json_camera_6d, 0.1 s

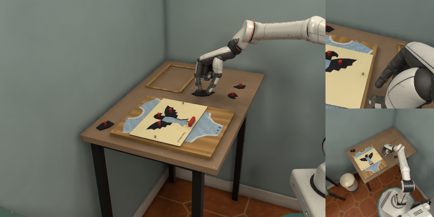R 176 -86 1484, -20 96 18, -83 -26 50, 8, tips 21 46 177, 22 87 178, 9 62 106, -14 57 94, -30 55 85. Base. Camera 745, -3 -87 -49
{"arm": {"position": [0.176, -0.086, 1.484], "rotation": [-0.526, 0.051, -0.849, -0.828, -0.260, 0.497], "gripper": 0.008, "thumb": [0.021, 0.046, 0.177], "index": [0.022, 0.087, 0.178], "middle": [0.009, 0.062, 0.106], "ring": [-0.014, 0.057, 0.094], "little": [-0.030, 0.055, 0.085]}, "base": [0.000, 0.000, 0.000]}

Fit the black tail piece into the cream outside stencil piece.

{"arm": {"position": [0.213, -0.104, 1.514], "rotation": [-0.521, 0.096, -0.848, -0.838, -0.248, 0.487], "gripper": 0.007, "thumb": [0.021, 0.046, 0.176], "index": [0.022, 0.087, 0.178], "middle": [0.009, 0.062, 0.105], "ring": [-0.015, 0.057, 0.094], "little": [-0.030, 0.056, 0.085]}, "base": [0.000, 0.000, 0.000]}
